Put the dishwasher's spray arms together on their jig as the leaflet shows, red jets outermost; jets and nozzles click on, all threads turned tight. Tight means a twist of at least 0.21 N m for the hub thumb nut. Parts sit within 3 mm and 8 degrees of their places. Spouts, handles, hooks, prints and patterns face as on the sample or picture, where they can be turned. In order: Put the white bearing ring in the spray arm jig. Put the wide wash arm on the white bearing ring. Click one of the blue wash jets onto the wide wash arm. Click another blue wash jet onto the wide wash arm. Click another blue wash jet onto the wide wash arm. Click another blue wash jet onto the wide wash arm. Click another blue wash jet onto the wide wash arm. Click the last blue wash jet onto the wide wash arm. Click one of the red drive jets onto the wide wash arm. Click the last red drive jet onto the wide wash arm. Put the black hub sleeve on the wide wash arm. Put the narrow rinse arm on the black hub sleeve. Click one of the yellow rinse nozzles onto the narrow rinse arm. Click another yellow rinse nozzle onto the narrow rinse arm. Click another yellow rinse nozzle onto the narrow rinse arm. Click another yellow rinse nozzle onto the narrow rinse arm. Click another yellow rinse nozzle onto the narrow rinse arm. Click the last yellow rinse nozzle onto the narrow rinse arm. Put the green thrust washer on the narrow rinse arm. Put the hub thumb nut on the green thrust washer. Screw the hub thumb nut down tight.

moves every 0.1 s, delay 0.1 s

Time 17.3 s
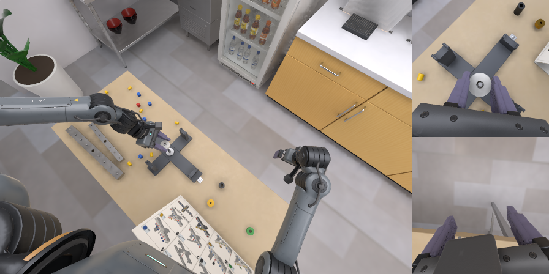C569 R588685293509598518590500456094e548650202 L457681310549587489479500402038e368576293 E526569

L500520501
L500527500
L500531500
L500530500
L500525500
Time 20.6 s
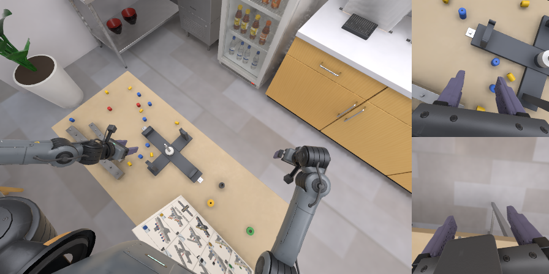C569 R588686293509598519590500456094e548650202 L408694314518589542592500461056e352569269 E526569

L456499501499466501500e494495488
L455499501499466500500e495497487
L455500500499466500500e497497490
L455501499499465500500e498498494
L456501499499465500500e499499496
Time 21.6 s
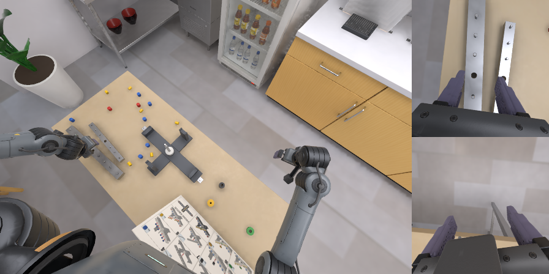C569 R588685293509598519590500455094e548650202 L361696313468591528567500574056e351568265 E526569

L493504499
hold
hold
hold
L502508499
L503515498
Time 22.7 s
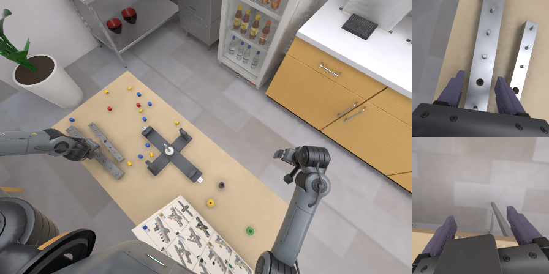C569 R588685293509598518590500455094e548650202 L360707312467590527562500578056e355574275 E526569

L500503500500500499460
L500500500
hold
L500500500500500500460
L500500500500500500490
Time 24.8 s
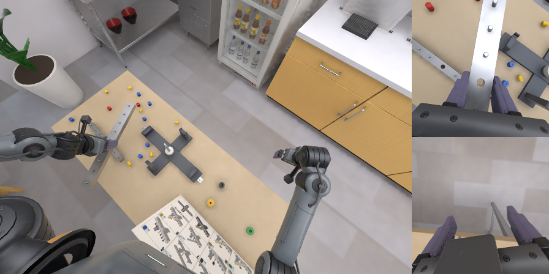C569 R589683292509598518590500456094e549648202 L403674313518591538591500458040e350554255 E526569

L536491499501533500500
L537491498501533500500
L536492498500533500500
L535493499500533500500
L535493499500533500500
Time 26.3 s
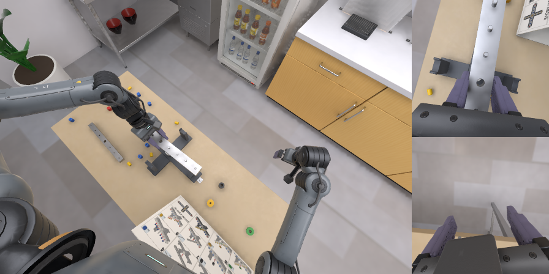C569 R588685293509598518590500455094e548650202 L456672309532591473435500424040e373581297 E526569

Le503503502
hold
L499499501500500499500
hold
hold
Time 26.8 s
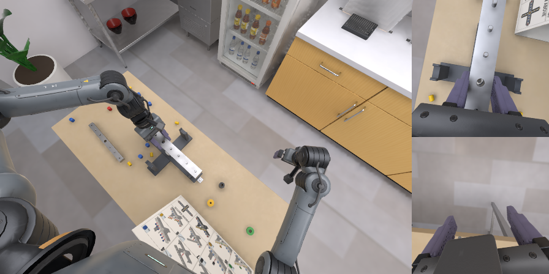C569 R588686293509598518590500455094e548650202 L456672309532591472433500426040e373582298 E526569

hold
L500508500
L499517501
L500519500
L500517501500499500500
L500517501
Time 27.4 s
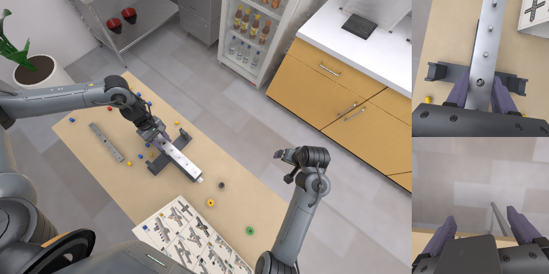C569 R588686293509598518590500455094e548650202 L456679309532591472433500426040e375585298 E526569

L499519500
L500524500
L500528500
L500526501
L499520500
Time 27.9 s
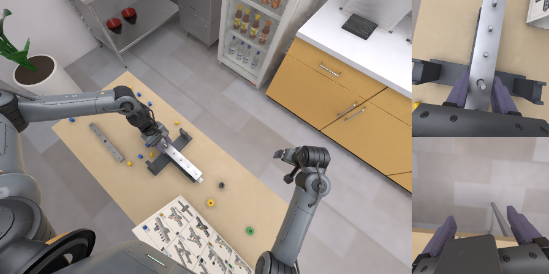C569 R588685293509598518590500455094e548650202 L456693309532591472434500425040e379592300 E526569

L499513500
L500508501
L500504501
hold
hold
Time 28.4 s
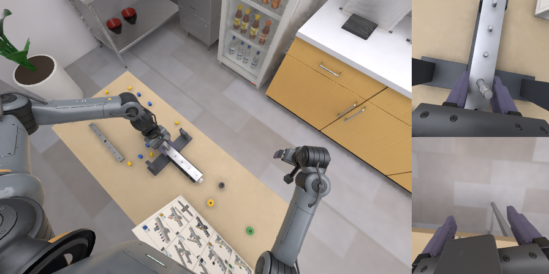C569 R588685293509598518590500456094e548650202 L456699310532590472434500425040e380594300 E526569

L500499500
hold
hold
hold
L500500500500500500512
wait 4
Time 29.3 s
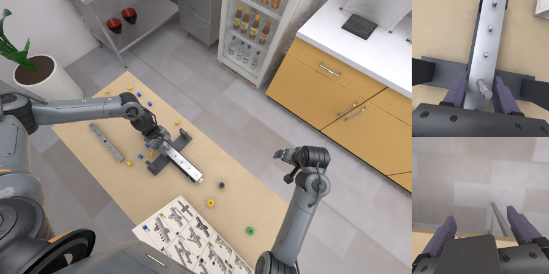C569 R588686293509598519590500456094e548650202 L456699310532591472434500425052e380594300 E526569

hold
L500495500
L500484500
L500473501
L499467502
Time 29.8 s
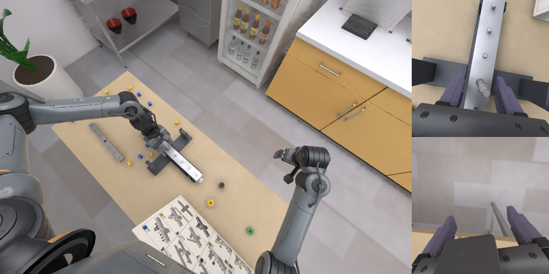C569 R588685293509598518590500456094e548650202 L456694310532591472434500425052e378591299 E526569

L495468508499496500483
L488473523499486500500
L481481536499478499500
L476489544499474499500
L474496547500472499500
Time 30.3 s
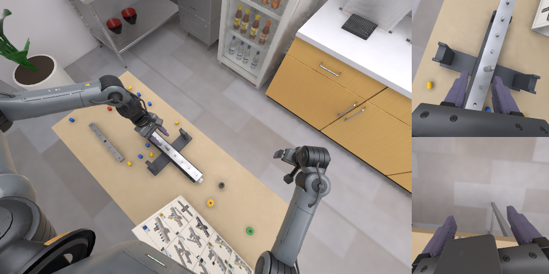C569 R588686293509598519590500456094e548650202 L450680321538590480453500412035e370583294 E526569

L474501548500471499500
L474503548500471498500
L474504549501471498500
L472506549501471499500
L472507548500471499500
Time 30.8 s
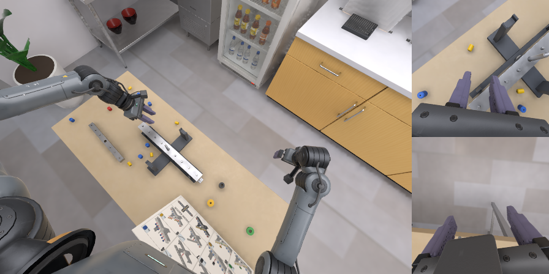C569 R588686293509598519590500456094e548650202 L436681348546589503507500400035e368582292 E526569

L473508548501471499500
L473510548501472499500
L472511548501472499500
L471512547501472499500
L472513546502472500500
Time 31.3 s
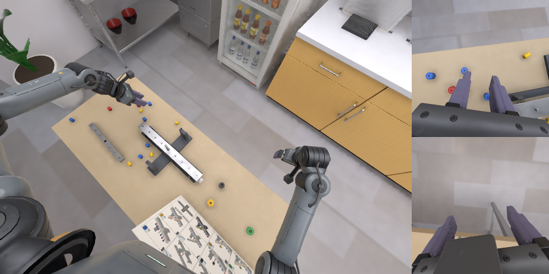C569 R588685293509598519590500455094e548650202 L420686375540588527558499419035e372588295 E526569

L472515547502472500500
L474517542501474500500
L481517531501480500500
L488515520501488500500
L495509509501494501500
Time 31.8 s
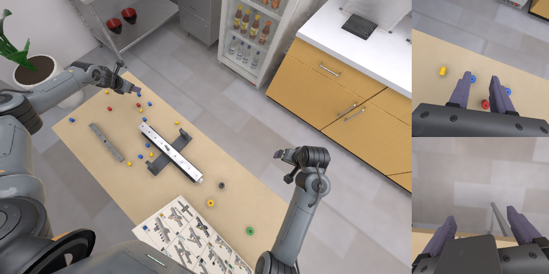C569 R588685293509598519590500455094e548650202 L407694397525587543588499452035e384597301 E526569

hold
hold
hold
hold
L500509500
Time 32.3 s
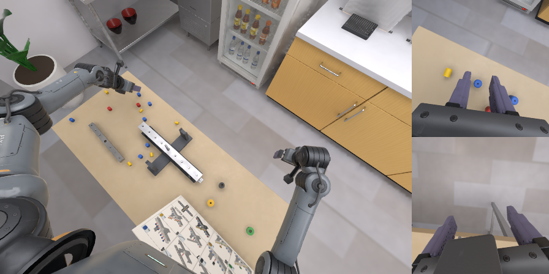C569 R588686293509598518590500456094e548650202 L406695398522587545589500455035e384598301 E526569

L500517499
L500520499
L500520500
L500519500
L500517500500500500465
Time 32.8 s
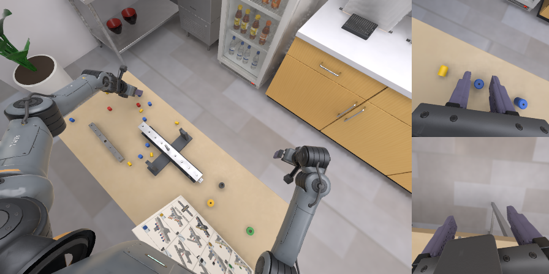C569 R588685293509598519590500456094e548650202 L406706398523587545589500455035e392604303 E526569

L500511500
hold
L499500500
hold
hold
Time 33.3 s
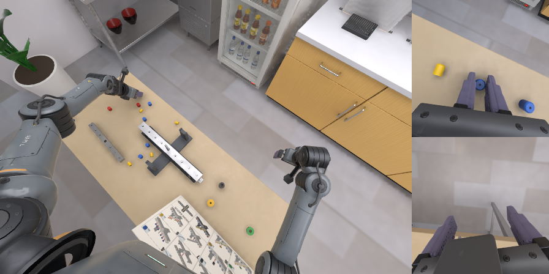C569 R588686293509598518590500456094e548650202 L406708398522587545589500455018e394606303 E526569

L501498500
L500490500
L501481497500502500500
L505479485500506500500
L513482470500510499500e462476485
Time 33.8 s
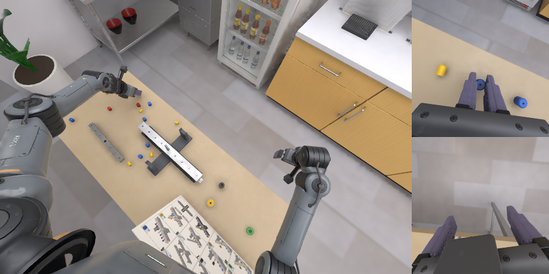C569 R588685294509598519590500456094e548650202 L407702395524587544587501451018e385601301 E526569

L519484456500515499500
L523483448499519500500
L524483444499520500500
L525484443500520499500
L525485443500521499500
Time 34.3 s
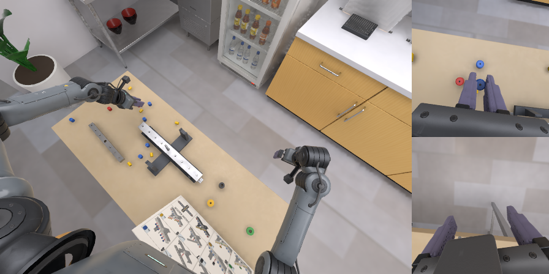C569 R588686293509598518590500456094e548650202 L419692367537587534567501426018e367586290 E526569

L525487442499521499500
L525489442499521499500
L524492444499520500500
L519498455500516500500
L514504469500512500500
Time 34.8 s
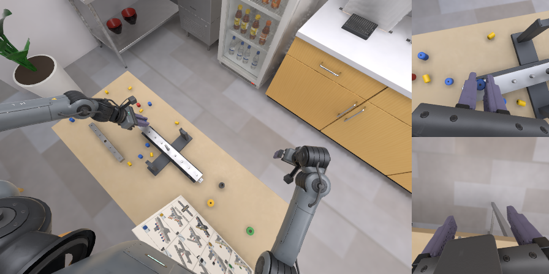C569 R588686293509598518590500455094e548650202 L431687337546587518536501407018e360577282 E526569

L507504484
L502502495
L500500500500501499500
hold
L500500500500500500500
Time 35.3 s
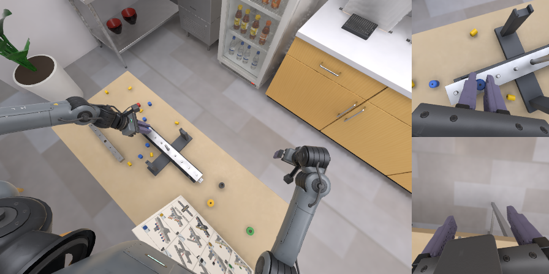C569 R588685293509598519590500456094e548650202 L433688333548586515530500405018e360577282 E526569

hold
hold
hold
L500504500
L499507500
L499507500
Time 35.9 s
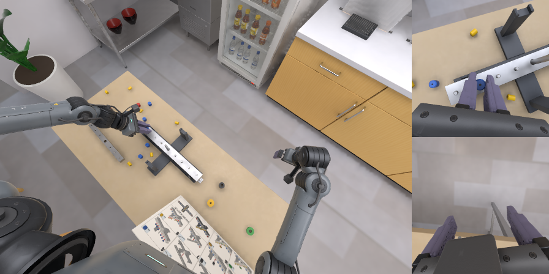C569 R588686293509598519590500456094e548650202 L433690333548587515530500405018e360578283 E526569

L499506500
L500509500
L500512499
L500512498
L499513497
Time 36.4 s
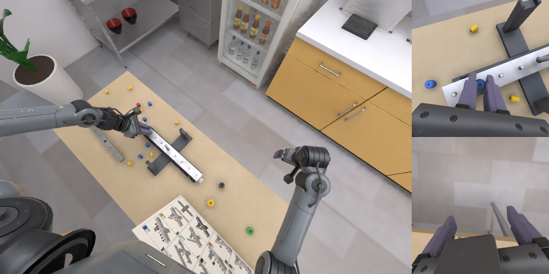C569 R588685293509598519590500456094e548650202 L433693333548586516530500405018e361580283 E526569

L499513497
hold
L500513497
hold
L500512497
L500506498
L500501499499499502514
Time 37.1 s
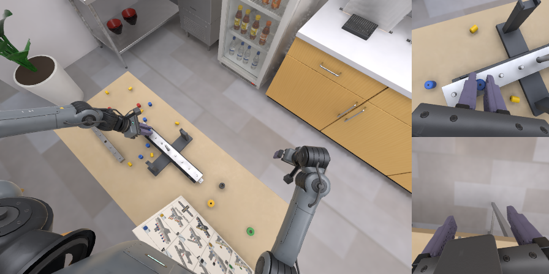C569 R588686293509598519590500455094e548650202 L433694333549586516530500405018e361580283 E526569

L500500500
L500500500500500500500
hold
hold
hold
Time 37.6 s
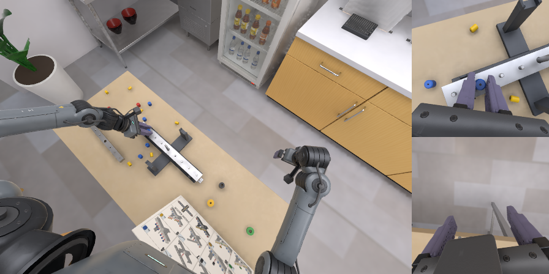C569 R588685293509598519590500456094e548650202 L432693333548586515531500405032e361580283 E526569

L500498500
L500489500
L497482501500499500503
L486486504500495501500
L473493507499489502500
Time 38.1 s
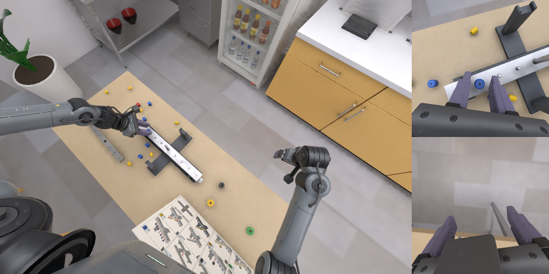C569 R588685293509598519590500456094e548650202 L431688333547587516532500405035e359576281 E526569

L459498510499483502500
L448499513499479502500
L443500513499478502500
L443501513499478502500
L443501514499477502500
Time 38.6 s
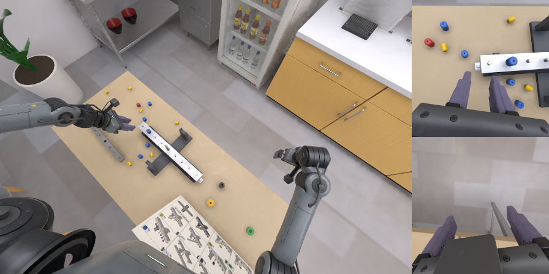C569 R588685293509598519590500456094e548650202 L406687340536589529563500423035e355568276 E526569

L443501513498477502500
L443502513498477501500
L443503513498477501500
L443503512498478502500
L443503512498478502500
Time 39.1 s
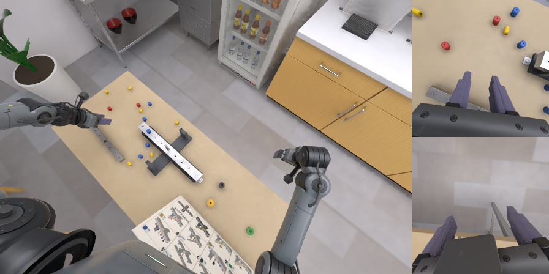C569 R588685293509598519590500456094e548650202 L374688347518591538590499457035e355566274 E526569

L443504511498477501500
L443504511498477501500
L443505511497478501500
L444506511497478500500
L445507511498478500500
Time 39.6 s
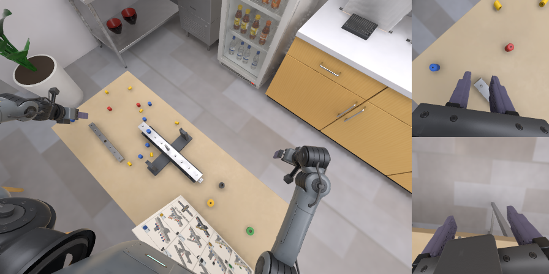C569 R588685293509598519590500456094e548650202 L342691354501593537600500499035e356572277 E526569

L447508510498478500500
L458510508498483500500
L472511506499489501500
L487508503500494501500
L496503501
